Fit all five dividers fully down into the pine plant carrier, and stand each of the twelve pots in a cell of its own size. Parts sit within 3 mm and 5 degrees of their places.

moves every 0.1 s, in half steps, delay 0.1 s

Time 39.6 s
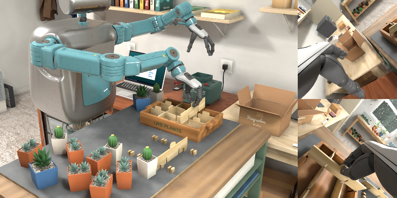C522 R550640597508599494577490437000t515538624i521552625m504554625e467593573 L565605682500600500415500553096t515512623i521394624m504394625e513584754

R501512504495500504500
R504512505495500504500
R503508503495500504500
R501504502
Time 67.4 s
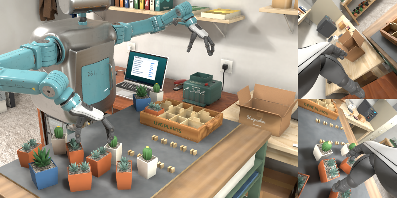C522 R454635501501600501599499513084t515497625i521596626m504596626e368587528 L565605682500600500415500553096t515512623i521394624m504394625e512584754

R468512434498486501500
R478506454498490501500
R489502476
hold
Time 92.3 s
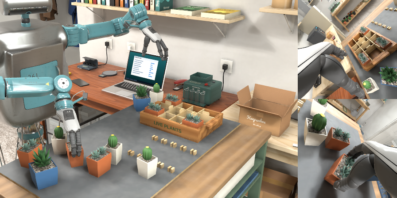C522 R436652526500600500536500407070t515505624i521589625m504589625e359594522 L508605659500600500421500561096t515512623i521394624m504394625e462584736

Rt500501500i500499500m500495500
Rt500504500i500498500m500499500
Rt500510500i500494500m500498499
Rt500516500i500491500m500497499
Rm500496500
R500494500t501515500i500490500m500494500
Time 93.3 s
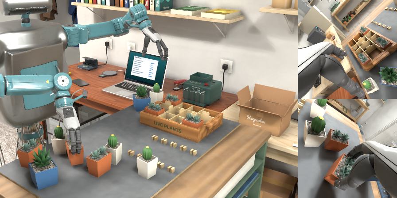C522 R437648526500600500536500407067t515506624i521588625m504589625e359590522 L508605659500600500421500561096t515512623i521394624m504394625e462585736

R505408490
R520406475
R538420453500498500500e517458509
R553442434e532468516
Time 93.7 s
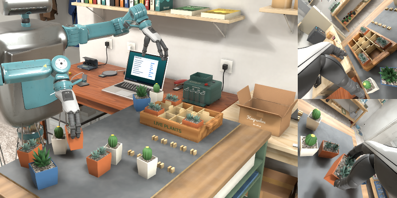C522 R439630522500600500536500407067t515506624i521588625m504589625e361582522 L508605659500600500421500561096t515512623i521394624m504394625e462584736

R563462423e542484521
R563478423498498501500e547494526
R559488426e548496529
R549494440
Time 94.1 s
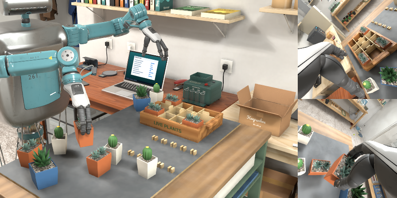C522 R452622507499600501538501407067t515506624i521588625m504589625e370579528 L508605659500600500421500561096t515512623i521394624m504394625e462585736

R535498456499498498500
R521500473
hold
hold
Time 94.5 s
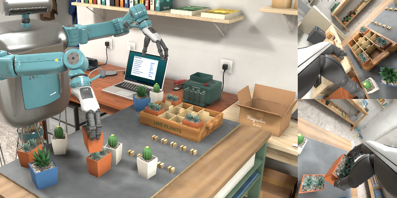C522 R458622498500600501538501408067t515506624i521588625m504589625e376580531 L508605659500600500421500561096t515512623i521394624m504394625e462585736

hold
hold
hold
R502500501
hold
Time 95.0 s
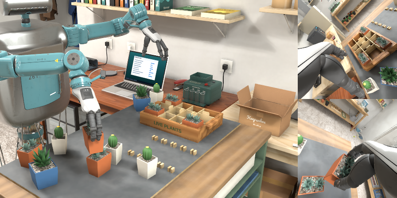C522 R458622498500600500538500408067t515506624i521588625m504589625e376580531 L508605659500600500421500561096t515512623i521394624m504394625e462585736

hold
hold
B500501501
B503506508
B509514520
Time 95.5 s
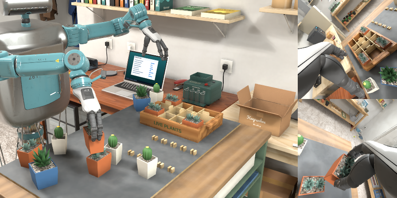C522 R460622499500600500539500408067t515506624i521588625m504589625e378580532 L508604660501600500420500560096t515512623i521394624m504394625e463585737

B515524535
B519534549
B523542559
B526547566
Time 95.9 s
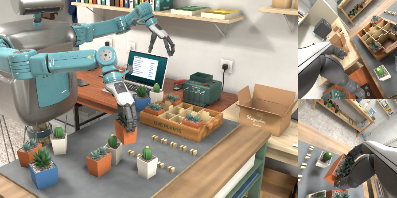C522 R494622522500600501551500414067t515506624i521588625m504589625e408580543 L520604688501600500413500549096t515512623i521394624m504394625e464585757

B528550571
B528551573
B527550571
B525546566
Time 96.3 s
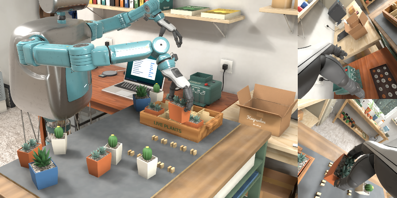C522 R542622567500600500569501427067t515506624i521588625m504589625e453580568 L531605734500600500404500529096t515512623i521394624m504394625e461585790

B522540558
B518532547
B513523534
B507513519
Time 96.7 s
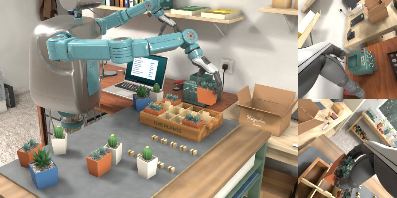C522 R567622603499600500579500438067t515506624i521588625m504589625e479580591 L532605767500600500401500514096t515512623i521394624m504394625e454585811

hold
hold
hold
hold
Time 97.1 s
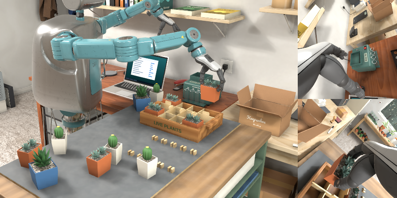C522 R568622604500600500579500439067t515506624i521588625m504588625e480580592 L531604768500600500401500513096t515512623i521394624m504394625e454585812

hold
hold
hold
hold
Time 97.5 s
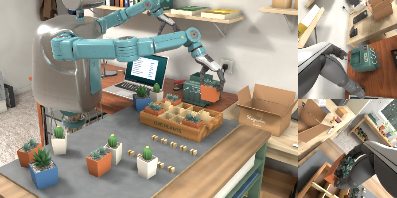C522 R568622605500600500579500439067t515506624i521588625m504588625e480580592 L531605768500600500401500513096t515512623i521394624m504394625e454585812

hold
R501524502
R502552501
R502566499
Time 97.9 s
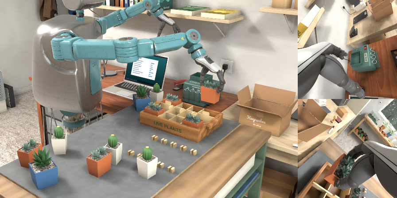C522 R568627605500600500579500439067t515506624i521588625m504588625e480583592 L531605768500600500401500513096t515512623i521394624m504394625e454585813

R502562499
R498560501
R498558501
R500554500
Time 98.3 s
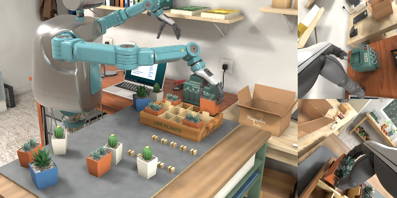C522 R568641605500600500579500439067t515506624i521588625m504588625e480590592 L531605768500600500401500513096t515512623i521394624m504394625e454585813

R502548499
R500540500
R498530501e501508502
R500516500
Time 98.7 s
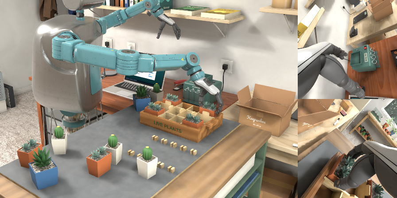C522 R568650605500600500579500439067t515506624i521588625m504588625e481594593 L531605768500600500401500513096t515512623i521394624m504394625e454585813

R500504500
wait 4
Rt500507500i499495500m500497500
Rt500501500i500500501m500499500
Rt500499500i500501500m500501500
Rt500499500i500501500m500502500
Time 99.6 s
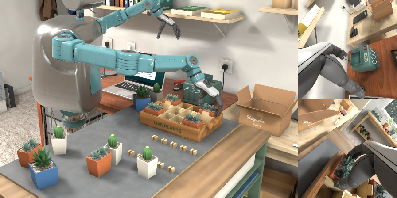C522 R568650605500600500579500439071t515504624i521590625m504590625e481594593 L531605768500600500401500513096t515512623i521394624m504394625e454585813

Rt500498500i500502500m500503500
Rt500498500i500503500m500503500
Rt500497500i500503500
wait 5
R499500498
hold
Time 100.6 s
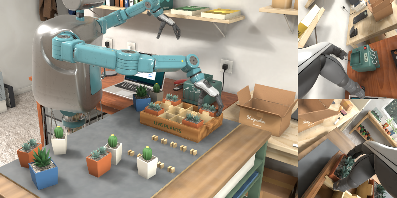C522 R568650605500600500579500439077t515501624i521593625m504593625e480594593 L531605768500600500401500513096t515512623i521394624m504394625e454585813

hold
hold
R500478500
R500454500
R499424496
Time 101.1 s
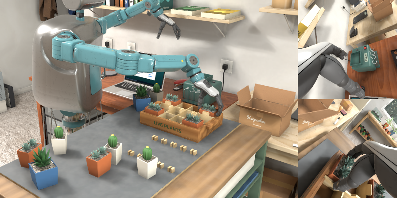C522 R568647605500600500579500439077t515501624i521593625m504593625e480591592 L531605768500600500401500513096t515512623i521394624m504394625e454585813

R493406490
R481390470500502500500
R464392448e472444448
R448408424e453452426
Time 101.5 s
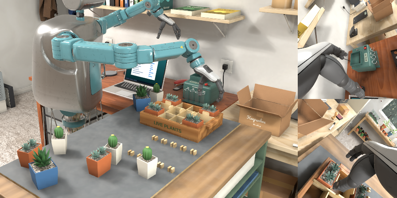C522 R566627601500600500579500438077t515501624i521593625m504593625e477581585 L531605769500600500401500513096t515512623i521394624m504394625e454585813

R437432406501502502500e440468418
R429458396501504502500e429486415
R426476391e421496417
R425490389500504500500
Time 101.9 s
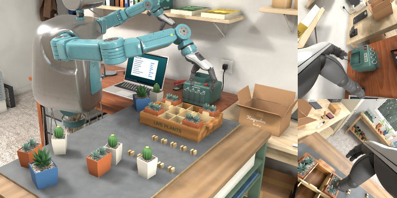C522 R552614581500600500578500437077t515501624i521593625m504593625e462577567 L531605768500600500401500513096t515512623i521394624m504394625e453584813

R425500389
R425510389499504502500
R425518389
R425524389500504500500
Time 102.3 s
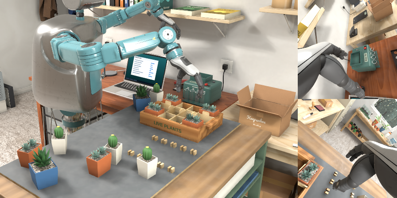C522 R536615557500600500576500435077t515501624i521593625m504593625e444581555 L531605768500600500401500513096t515512623i521394624m504394625e453584813

R426528391
R426534391500502500500
R426538393500504500500
R429542394
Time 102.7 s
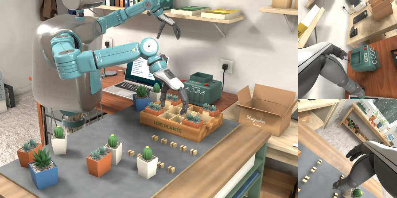C522 R520621534500600500575500434077t515501624i521593625m504593625e426585548 L531605768500600500401500513096t515512623i521394624m504394625e453584813

R430546398
R437546408498502501500
R447544422498504501500
R463536444
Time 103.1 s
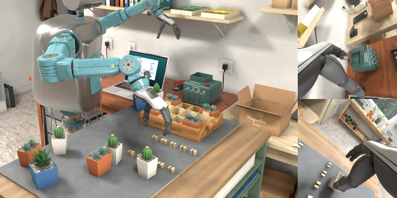C522 R505630514500600500574500432077t515501624i521593625m504593625e415587547 L531605768500600500401500513096t515512623i521394624m504394625e453584813

R474526462
R486514481
hold
hold
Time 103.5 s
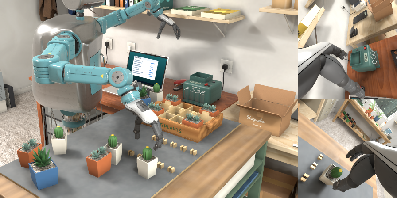C522 R500635507500600499573500432077t515501624i521593625m504593625e413587547 L531605768500600500401500513096t515512623i521394624m504394625e453584813

hold
hold
R502524499t500503500i500497500m500497500
R502548499502500499500t500505500i500495500m500495500
R500564500i500495500m500495500
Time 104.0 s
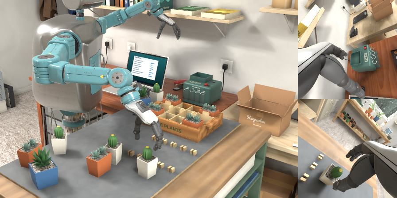C522 R501638507500600500573500432074t515502624i521591625m504591625e414588547 L531605768500600500401500513096t515512623i521394624m504394625e453584813

R500566500t500505500i500495500m500495500
R500554500t500503500i500498500m500499500
R500538500t500508500i500495500m500498500
R500520500t500501500i500499500m500499500
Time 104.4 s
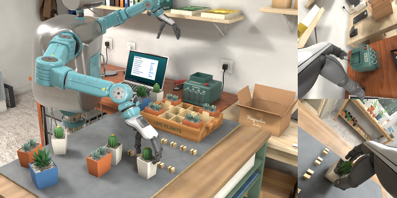C522 R501651507500600500573500432064t516508624i521586625m504587625e415589547 L531605768500600500401500513096t515512623i521394624m504394625e453584813

Rt500505500i500496500m500497500
Rt500498500i500501500m500499500
hold
Rt500502500i500497500m500497500
Rt500505500i500495500m500495500
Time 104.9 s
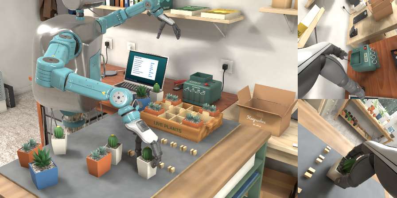C522 R501652507500600500573500432060t515510625i521585625m504585625e415590547 L531605768500600500401500513096t515512623i521394624m504394625e453584813

Ri500495500m500495500
Rt500504500i500495500m500495500
Rt500504500i500495500m500495500
Ri500495500m500495500
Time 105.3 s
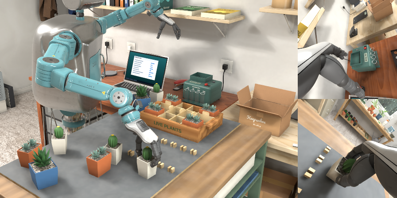C522 R501652507500600500573500432049t516515625i521578625m504578625e415590547 L531605768500600500401500513096t515512623i521394624m504394625e453584813

Rt500502500i500499500m500499500
Rt500507499i500496499m500499499
Rt500513498i500493499m500497499
Rt500514498i500492499m500496499
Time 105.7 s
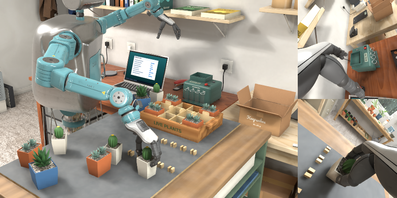C522 R501652507500600500573500432046t515516624i521577625m504577625e415590547 L531605768500600500401500513096t515512623i521394624m504394625e453584813

R500498500t501514498i500491499m500494499
R500488500i500490499
R501472502
R502452506500498500500
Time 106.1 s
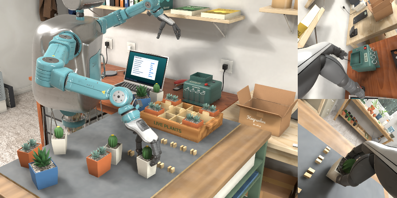C522 R501650507500600500573500432045t515516624i521576626m504577625e415589547 L531605768500600500401500513096t515512623i521394624m504394625e453584813

R506434513500494500500
R511416530500488500500
R517402549500480500500
R526404572501472502500
